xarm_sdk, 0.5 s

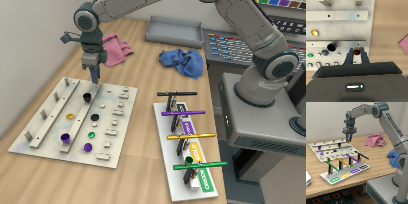R 687 93 873, 1 0 -100, 9 -100 0, 21. Base. Camera 441 654 1341, 3 -72 -70, -99 -13 9
arm.set_servo_cartesian([687.0, 92.9, 872.8, -179.8, -0.5, 5.2])
arm.set_gripper_position(163)
base.move(0.0, 0.0, 0.0)

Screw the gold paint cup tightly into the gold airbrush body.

arm.set_servo_cartesian([619.2, 142.4, 898.2, -179.9, -0.3, 53.6])
arm.set_gripper_position(1)
base.move(0.1, 0.0, 0.0)
